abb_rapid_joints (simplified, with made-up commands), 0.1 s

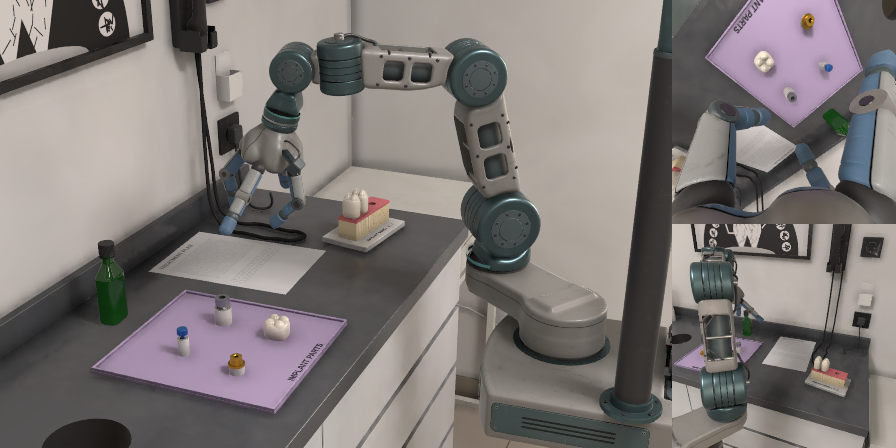R joints 39 -68 6 88 19 70 12, 577 54 217, 28 3 -96, 96 -3 28, 53, tips 0 -37 156, 123 0 140, 0 36 156, -123 0 139. Torso joints 586. Camera -51 1443 837, 30 -87 -39, -95 -33 -1
MoveAbsJ [38.6,-68.0,5.8,87.7,18.6,70.3,12.1], v10, fine, tool0;
g_MoveTo 53.5;
Set_thumb [0.0,-36.7,155.8];
Set_index [122.6,0.0,139.5];
Set_middle [0.0,35.8,155.8];
Set_ring [-122.7,0.0,139.4];
Set_torso [586.0];

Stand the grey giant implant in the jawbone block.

MoveAbsJ [33.2,-59.0,17.9,77.1,13.4,75.3,5.5], v500, fine, tool0;
g_MoveTo 65.6;
Set_thumb [0.0,-42.1,157.4];
Set_index [124.1,0.0,137.1];
Set_middle [0.0,42.5,157.6];
Set_ring [-124.1,0.0,137.0];
